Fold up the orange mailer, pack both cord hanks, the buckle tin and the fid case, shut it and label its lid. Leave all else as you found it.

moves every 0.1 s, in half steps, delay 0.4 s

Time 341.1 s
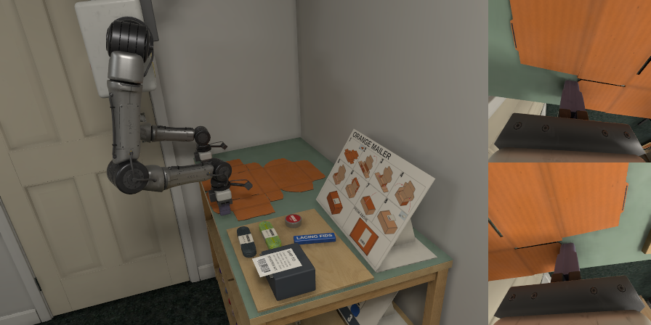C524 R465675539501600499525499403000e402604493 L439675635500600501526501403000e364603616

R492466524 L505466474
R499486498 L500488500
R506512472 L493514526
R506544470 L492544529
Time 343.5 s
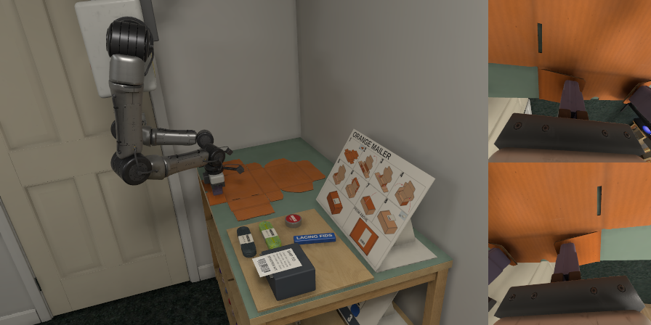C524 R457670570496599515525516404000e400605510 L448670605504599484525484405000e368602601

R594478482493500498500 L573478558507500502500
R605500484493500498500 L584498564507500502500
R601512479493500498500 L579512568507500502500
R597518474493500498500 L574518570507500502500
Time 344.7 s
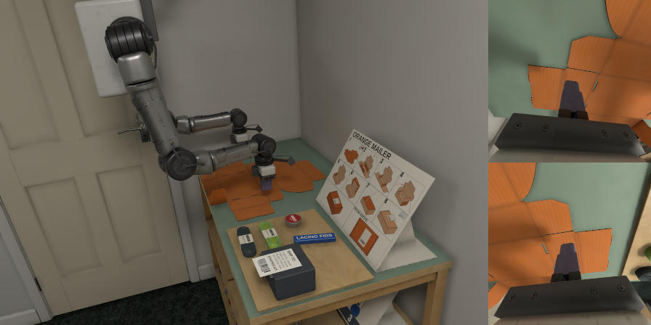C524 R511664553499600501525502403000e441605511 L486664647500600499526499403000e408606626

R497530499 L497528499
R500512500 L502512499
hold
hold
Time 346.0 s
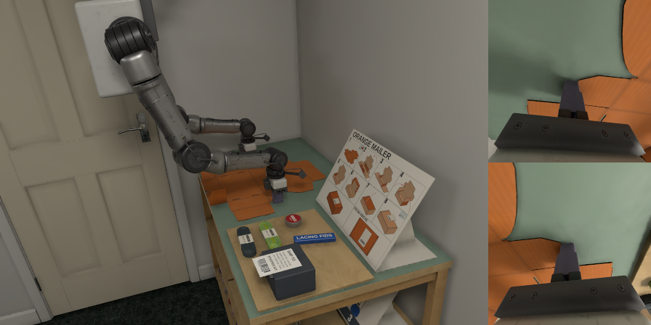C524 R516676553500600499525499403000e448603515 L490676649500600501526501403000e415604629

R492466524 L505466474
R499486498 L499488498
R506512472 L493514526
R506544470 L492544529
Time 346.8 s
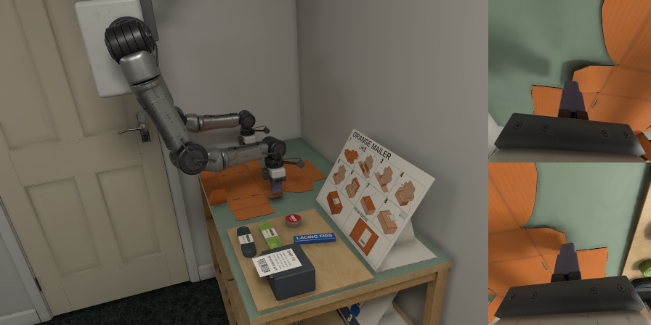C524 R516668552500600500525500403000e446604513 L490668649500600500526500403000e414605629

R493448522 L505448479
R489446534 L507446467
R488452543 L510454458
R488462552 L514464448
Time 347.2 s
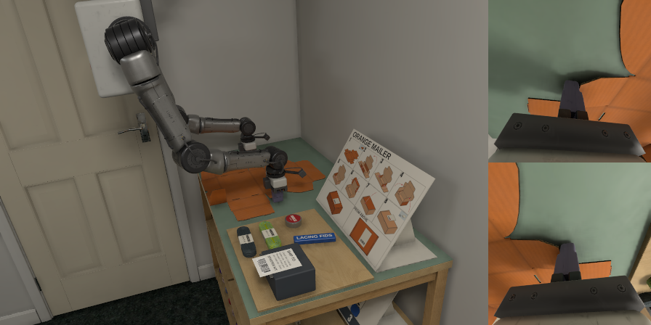C524 R516674553500600500525500403000e447603515 L491674648500600500526500403000e414605628

R486474559 L516474440
R484488566 L516488434
R481504569502500499500 L516502430497500499500
R482522567510500503500 L518522433490500497500
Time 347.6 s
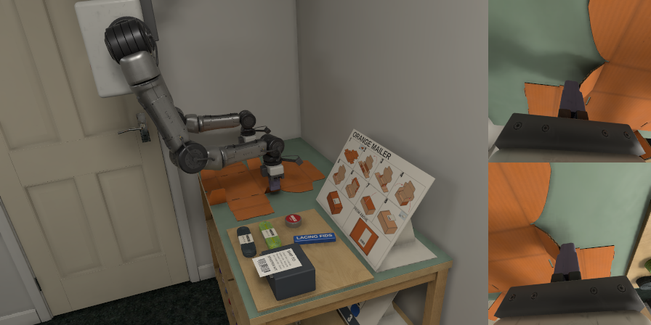C524 R513663561500600500525500403000e445604519 L493663641500600500526500403000e414605623

R484538560517500504500 L515538439483500496500
R488552547521500505500 L512552453479500495500
R491554531521500505500 L507554467479500495500
R496510500 L495510498
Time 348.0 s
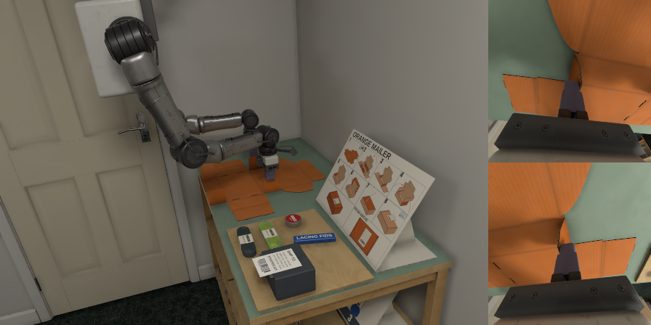C524 R510661576500600502525502403000e445602528 L496661626501600499525498403000e416604615

R499458468500500500500 L482458526500500500500
R494434449495500498500 L468432540505500502500
R482430442493500498500 L458430542507500502500
R458450439491500499500 L434450536507500502500
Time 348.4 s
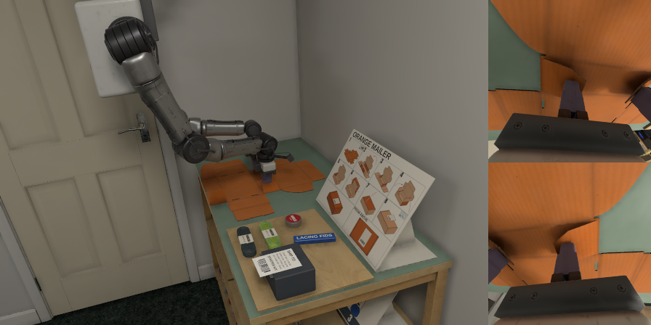C524 R507671584496599515525516404000e445601531 L499671617504599484525484405000e418603614

R439476435493500498500 L415478530508500503500e422512497
R446500420494500500500e447514433 L415500547508500503500
R472514404491500499500 L431512567507500502500
R492518400493500498500 L448516584507500502500
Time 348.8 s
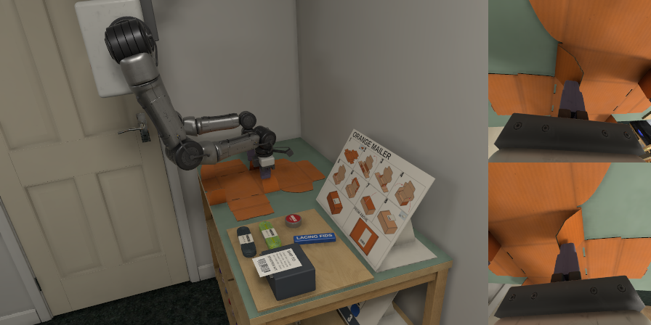C524 R505657574498599512525512404000e436605521 L491657625504599488525488404000e407606616

R497520401493500498500 L448520588508500503500
R498520398493500498500 L449520586505500502500
R498522400494500500500 L451522585505500502500
R498534411494500500500 L457534578507500502500
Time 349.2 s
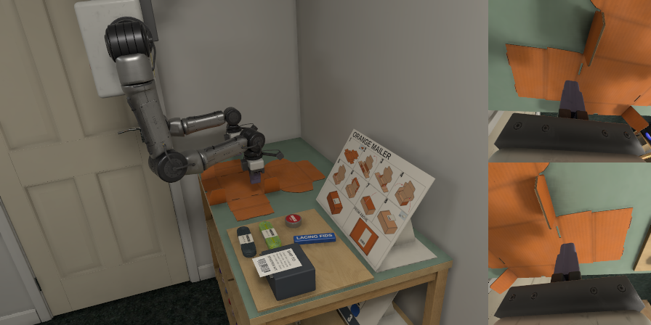C524 R496658555499600507525507403000e427607506 L475658637502600493526493404000e394608621

R498546428495500498500 L463546565
R498554456 L477554541503500501500
R500554483 L493554515
R503542497 L501542502
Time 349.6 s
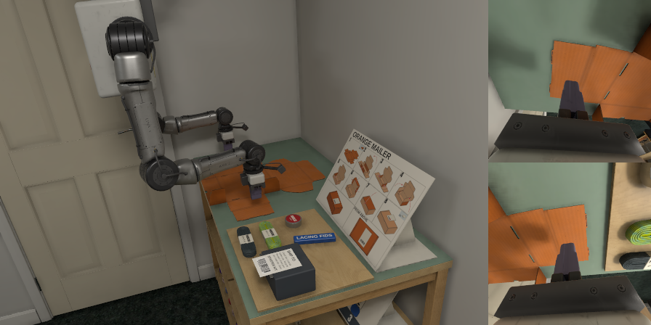C524 R495663533499600502525502403000e424606493 L463663656500600498526498403000e386607630

R500526500 L500526500
R498514501 L499514498
hold
hold
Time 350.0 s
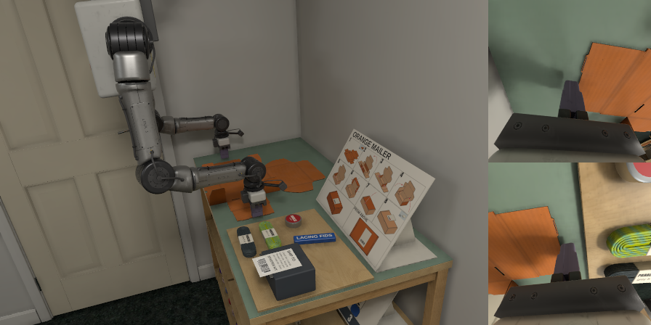C524 R495674525500600500525500403000e425606491 L459674663500600499526499403000e387607633

R494502507 L502502493
R491500510500502500500 L502500489500502500500
R490500514 L503500484
R494498513 L503498486
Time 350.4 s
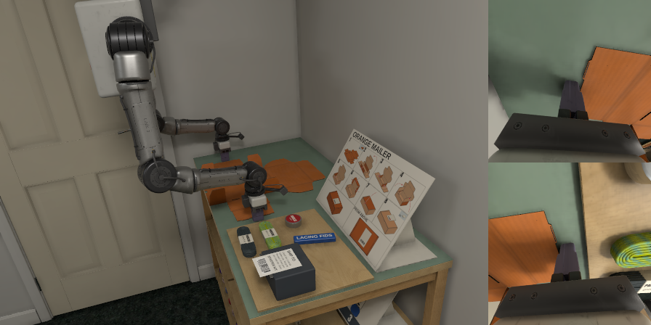C524 R495676525500600500525500403000e425606492 L459676663500600500526500403000e387607633

R497488510 L504488488
R496474512 L503476486
R496464519 L504466483
R494460524 L505460479
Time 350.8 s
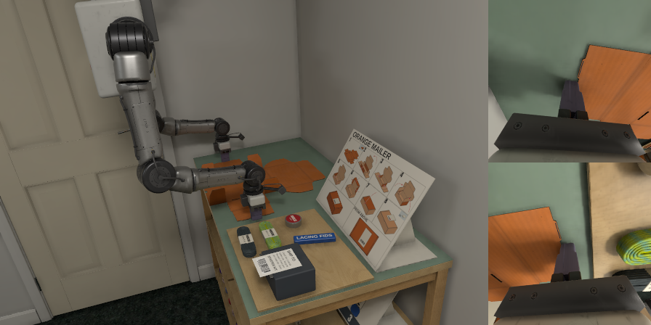C524 R494676527500600499524499403000e424606493 L460676661500600501525501403000e387607632

R494462528 L507462474
R492466531 L506468470
R492474531 L506476470
R495484521 L505486479
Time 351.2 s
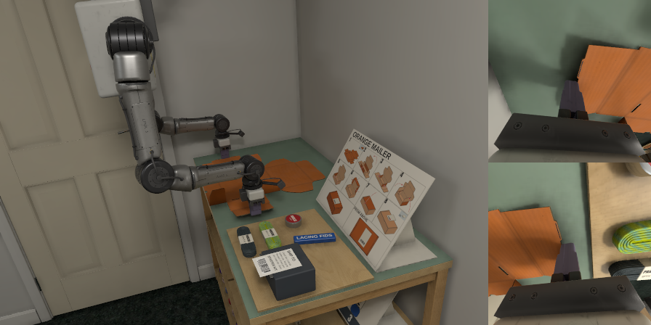C524 R494669528500600499524499403000e422606492 L460669659500600501525501403000e385607631

R504502488 L496504512
R512524457 L488524543
R509554460 L491554538
R504572483 L496572517
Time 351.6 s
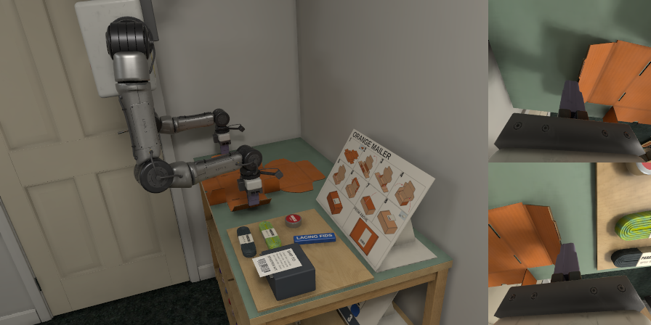C524 R493663533500600499524499403000e422606494 L461663656500600501525501403000e385607629

R499550503 L501548497
R497510514 L504508488e505502485
R496474517 L504476481
R494452519 L502454478
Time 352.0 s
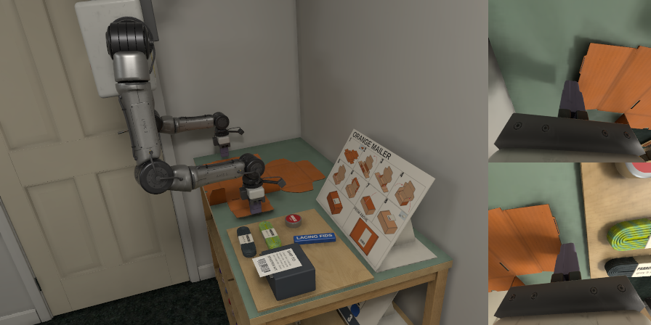C524 R494673526500600500524500403000e423606491 L459674662500600500525500403000e386607633

R491444533507500502500 L508446465493500498500
R489444545511500502500 L511444455489500498500
R488446554514500503500 L512446448486500497500
R486448559514500503500 L514448441486500497500
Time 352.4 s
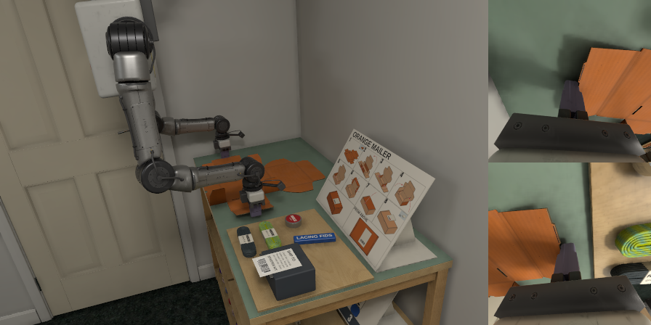C524 R494670529500600500524500403000e422606492 L460670659500600500525500403000e386607630

R484450564512500504500 L516450434489500498500
R481452569510500503500 L516452430490500497500
R482458575 L518458425493500498500
R481466580503500501500 L519468420
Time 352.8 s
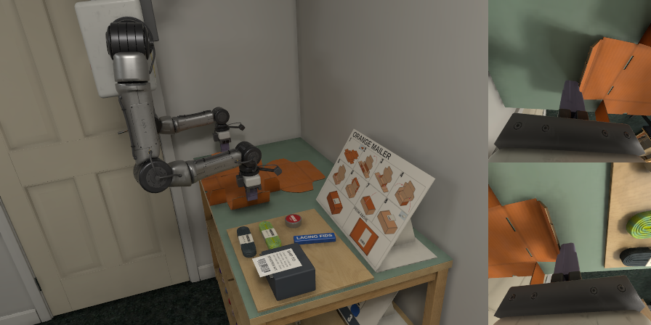C524 R491658540498600509525509404000e420607496 L463658649502600491525491404000e385607625

R480478582503500501500 L520480418497500499500
R481492580504502500500 L521492419496500500500
R480506578507500502500 L520506422493500498500
R483516573510500503500 L517516427490502497500
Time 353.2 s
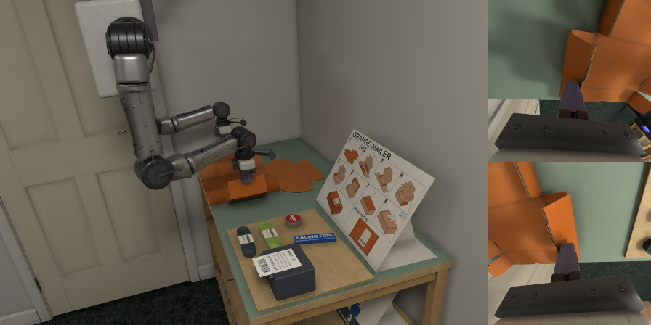C524 R487649556497599513525514404000e420608505 L467649633503599487525486404000e387607617

R485526561511500502500 L515526437489500498500
R488522547510500503500 L509524452490500497500
R497484508496500500500 L500486489504500500500
R505446474483500496500 L493446526517500506500
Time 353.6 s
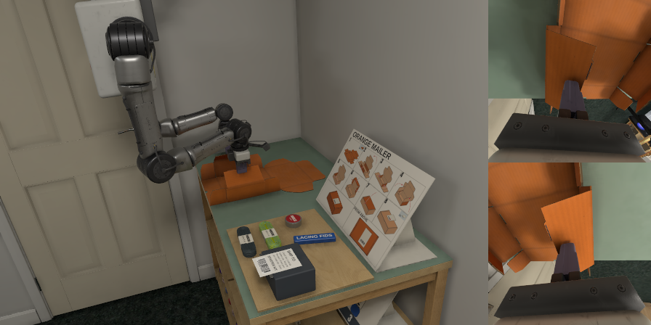C524 R483649573495598518524519405000e419607516 L472649616505598482524481405000e389606608

R508440469481500494500 L494438530519500506500e506500504
R503454486483500496500 L492452518516500503500
R492484524484500497500 L464476507513500495500
R485510561486500497500 L434496501512500487500
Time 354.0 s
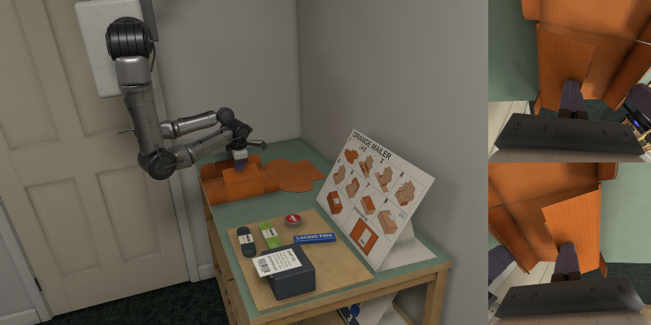C524 R481646576496599516524516404000e419607518 L472646612504599484525484404000e390606606

R478534579497500499500 L415502500513500482500
R480550578510500503500 L411504495512498481500
R481562574521500505500e511498513 L411508495512498481500
R482570567528500506500e515500501 L413518497511500485500
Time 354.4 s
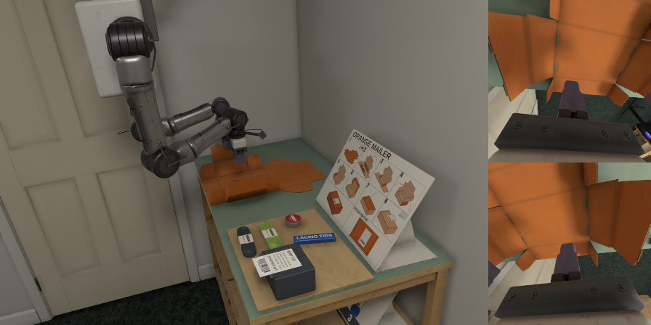C524 R481642580499600504524504403000e421606524 L465640614508600495525493403000e381605605

R489580549526500505500 L420538498505500502500
R491582538519500504500e517498504 L427558500498500518500
R497572520511500502500e529500493 L438566500494500524500
R501560502e525500493 L444564500493500522500
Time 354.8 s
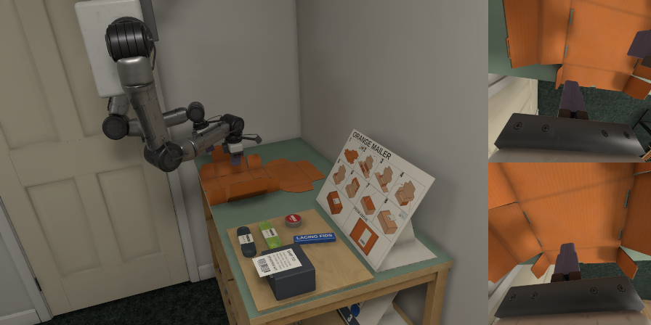C524 R476655597496599516524517404000e423605529 L445642613521598505525499403000e354597604

R500544496e513500499 L455552500496500517500
R500530500e508500503 L464540501497500514500
R502524499e506498504 L481522501
R501520497e506498504
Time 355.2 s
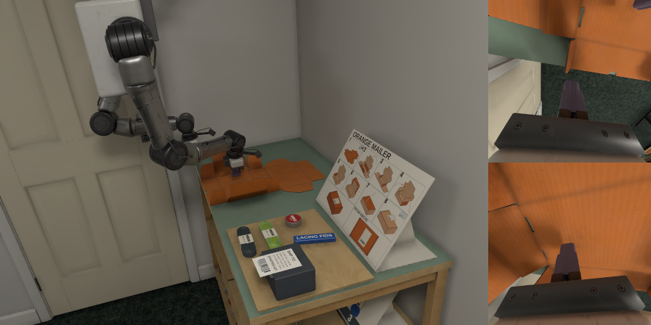C524 R475671602494597525524526406000e428605529 L431655613506600502525500403000e348594605

R501516497e505500502
R501516497
hold
hold
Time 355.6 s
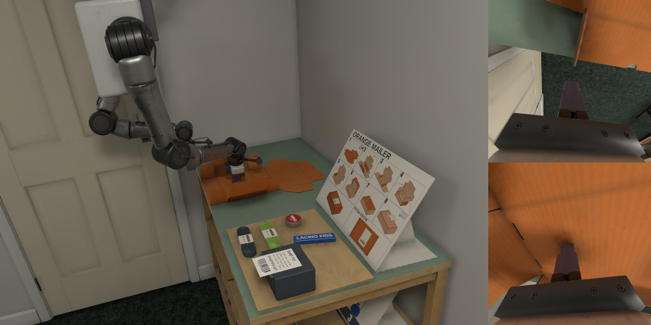C524 R475675602493596526524527407000e429604530 L426661613500600500525500403000e347594606

L504522499
L507542497
L507546497500498500500
L508538499
L513520501
L519498504
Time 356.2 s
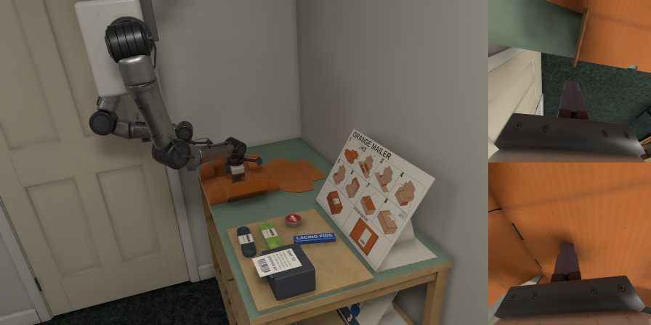C524 R475675602493596526524527407000e429605530 L426664613500600500525500403000e349595606

L519478506
L518464508
L524458508
L534460511500500500500
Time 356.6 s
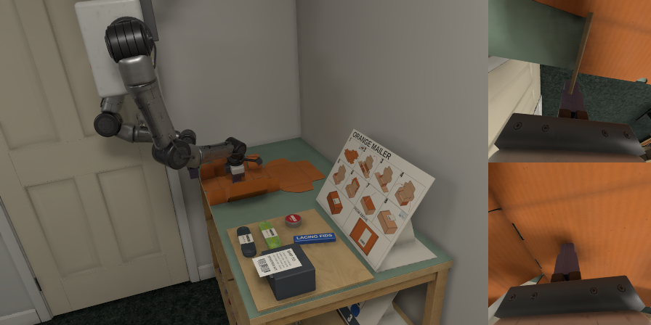C524 R475675602493596526524527407000e429605530 L429671613500600500526500403000e352597606

L545464511
R497516497 L554466512
R496516495498500501500 L563474513
R494516496 L566486511
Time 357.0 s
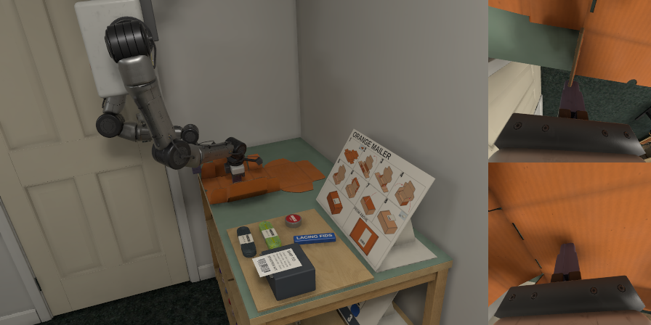C524 R475675602494596526524527407000e429605530 L433663614499600500526500403000e355598607

L567500509
L567512509
L575522512
L583524516
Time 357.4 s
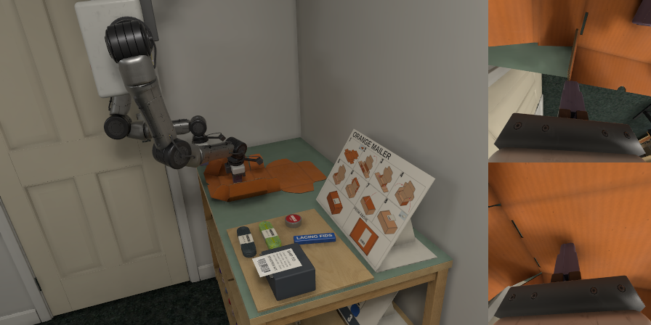C524 R476675602494596526524526406000e429604530 L444657617499600500526500403000e365602608

L578494520
L571466524
L575466527
L585480528
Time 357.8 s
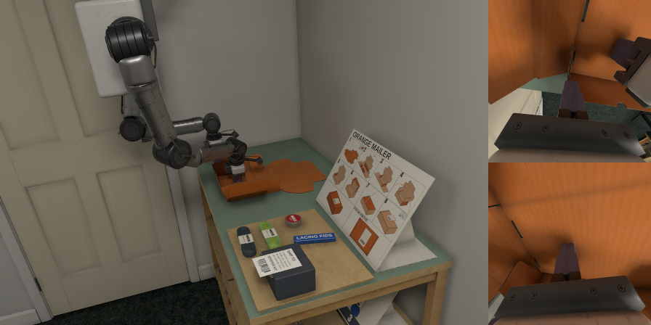C524 R476675602494597525524526406000e429605530 L460659620500600500526500403000e381606611

L592492527
L593500525
L593502525
L593504525
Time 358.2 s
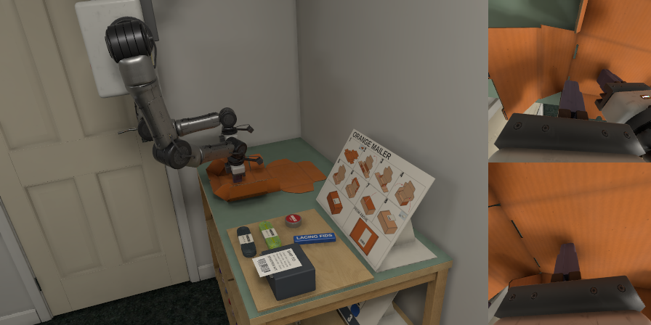C524 R476675602494597526524526406000e429605530 L477653625500600500526500403000e399607615

L584516524
L570530521
L545542513
L522542507
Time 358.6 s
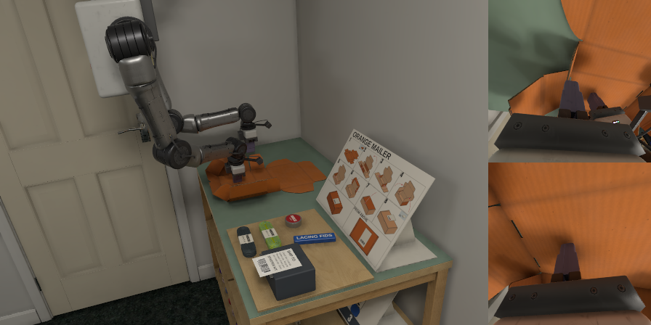C524 R476675602494596526524526406000e429605530 L498653631499600500526500403000e420603620

L505528502
L500510500
hold
hold
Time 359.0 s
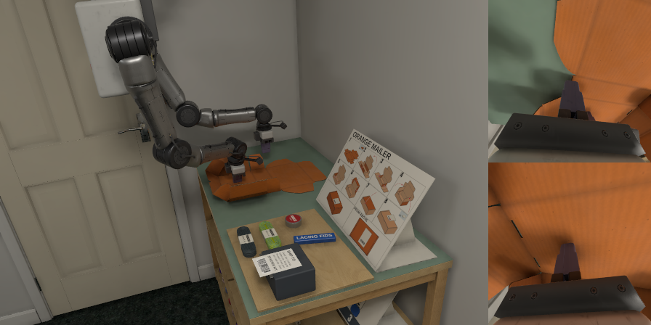C524 R476675602494597525524526406000e429605530 L512660635499600500526500403000e433598624

hold
hold
L496502500
hold
L496502500
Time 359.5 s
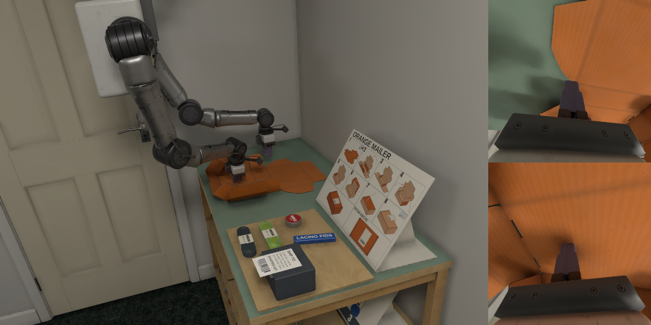C524 R476675602494596526524526406000e429605530 L512662635500600500526500403000e433598624

hold
hold
hold
L500518496500502500500
L502536493500504500500
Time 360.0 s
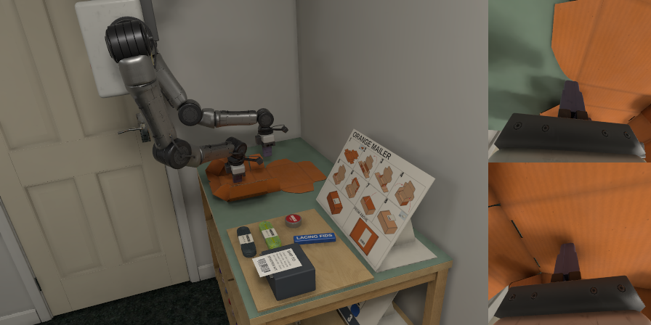C524 R476675602494596526524526406000e429605530 L512663635500600500526500403000e433599624

L503540490500504500500
L502532493500504500500
L493514494
L483498496
L477480496502500493500
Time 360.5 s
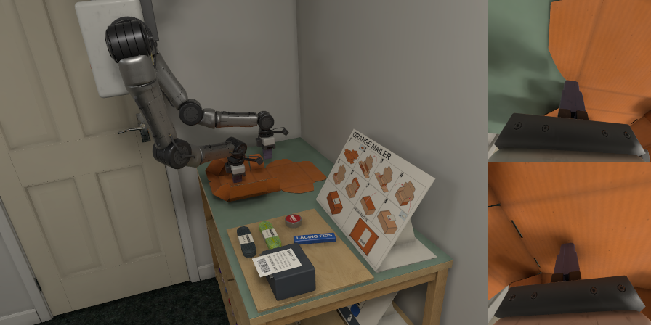C524 R476675602494596526524526406000e429605530 L512668634500600500524500403000e435597624

L478464498504500483500
L468462495504500481500
L459462494505500479500
L447466490504500477500
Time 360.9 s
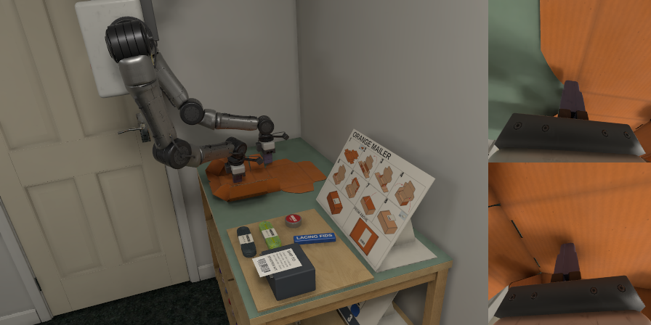C524 R476675602494597525524526406000e429605530 L511669633501600500522500403000e431599623

L439474485504500477500
L432482483506500476500
L429490482506500476500
L428502480504500481500
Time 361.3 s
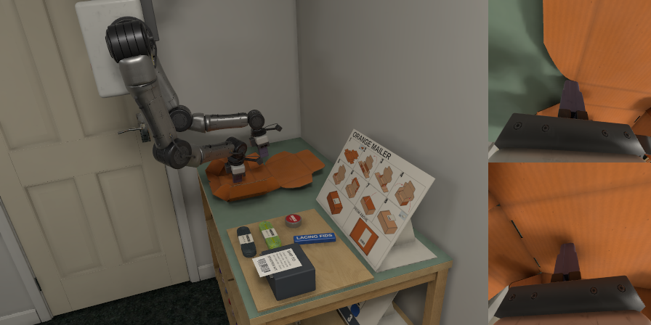C524 R476675602494597525524526406000e429605530 L506659632519598504522500403000e414605620

L432514479503500486500
L438526478
L447534484
L469526491
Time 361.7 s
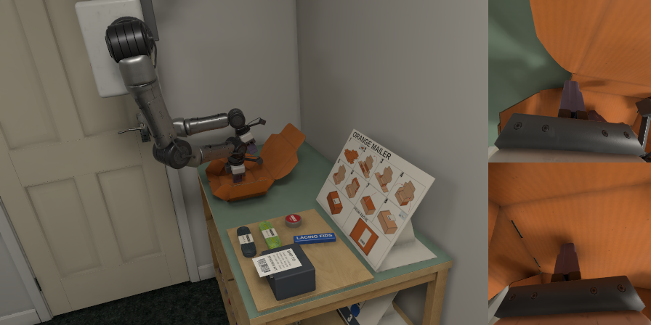C524 R476675602494597525524526406000e429605530 L493654629537593508522500402000e392607615

hold
hold
hold
R499488479496500500500
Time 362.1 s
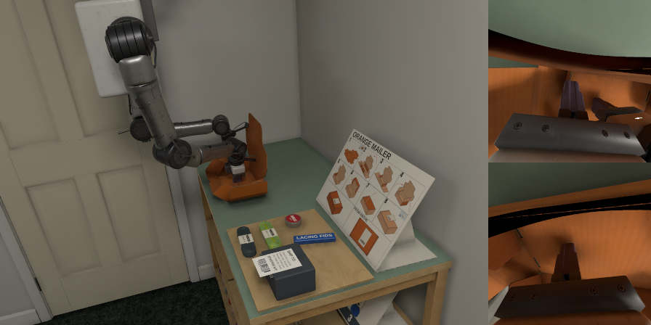C524 R476675602494597525524526406000e429604530 L482658625542590510522500402000e381606613

R501458463490502497500
R503432452486502497500
R502422448486500497500
R489430436486500497500
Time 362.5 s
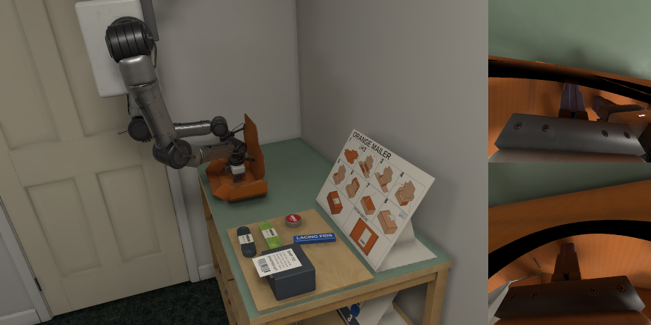C524 R476674601494597524524525406000e429605529 L482658625542590510522500402000e381606613

R474444424484502497500
R461454419484502497500 L494510500
R457462416484502497500
R462476412486502497500
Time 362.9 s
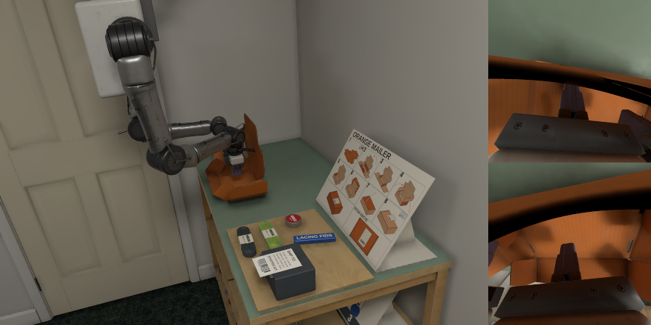C524 R476658589497599514524515404000e424607521 L481658625542590509522500402000e381606613

R472488414489500498500
R488504428491500499500
R502518448
R505522473
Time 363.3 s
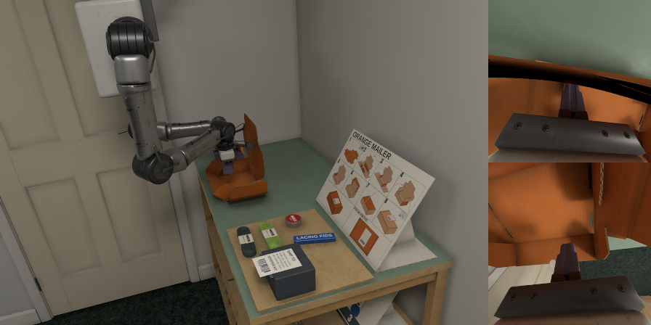C524 R468650571500600504522504403000e415607507 L481658625542590509522500402000e381606613

R503520490
R517514506
R535508513e535504514
R540512515
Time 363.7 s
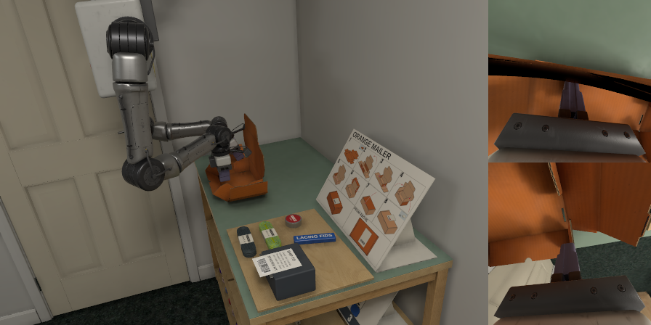C524 R467653559501600500522500403000e412607498 L481658625541591509522500402000e381606613

R538514516
R538516516
R537518514
R534524511
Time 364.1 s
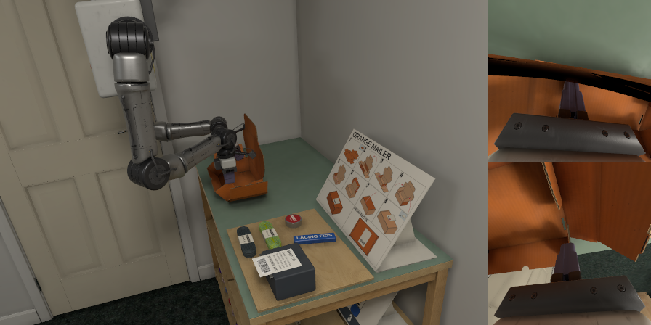C524 R474655561500600500522500403000e418607501 L481658625541591509522500402000e381606613

R529526508
R519524504
R506520500
R499516498
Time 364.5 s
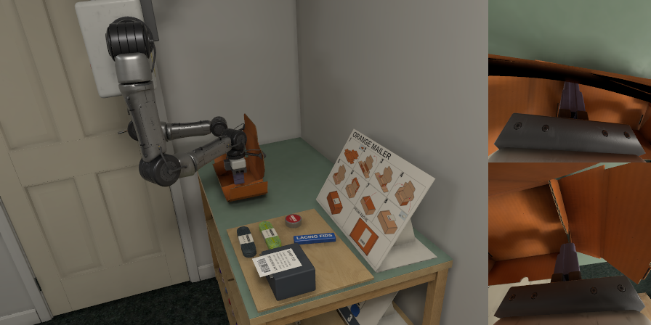C524 R482659565500600500522500403000e425607506 L481658625541591509522500402000e381606613

hold
hold
L486478503495500510540
L475452512489500521540
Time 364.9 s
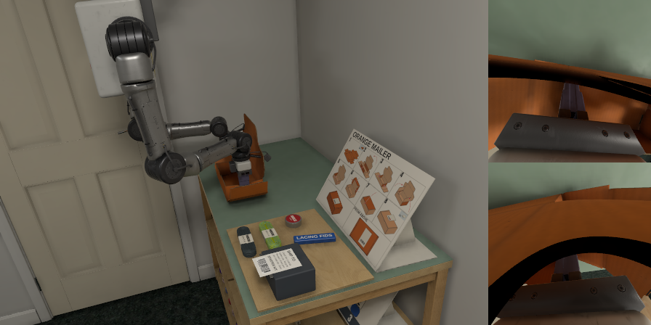C524 R485661566500600500522500403000e428607507 L481658625541591509522500402000e381606613

R499516498500500500500 L469454542487500526540
L463474572486502531540
L459490590486502531540
L460498597485502529540
L458504599485502527535
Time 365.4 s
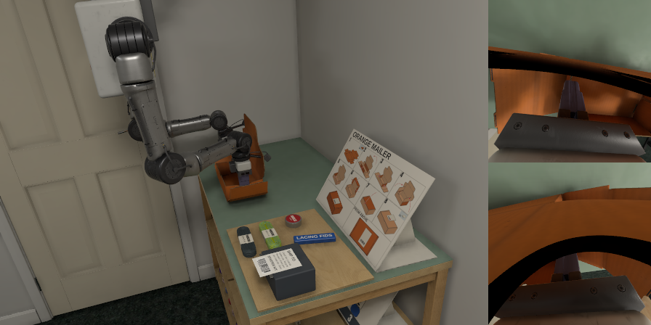C524 R485661566500600500522500403000e428607507 L476651628529596503522496403007e382607616

L460510597487500522500
L462526585485500510500e498494546
L469544565483500500500
R499516496 L484566525487500499500
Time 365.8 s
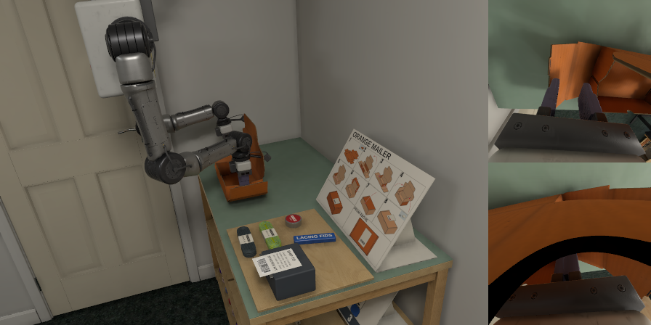C524 R485661566500600500522500403000e428607507 L467650649508599492522490403043e385607631

L499576487490500497500
L511558451492500497500
L513530433493500498500
L513500439490500497500
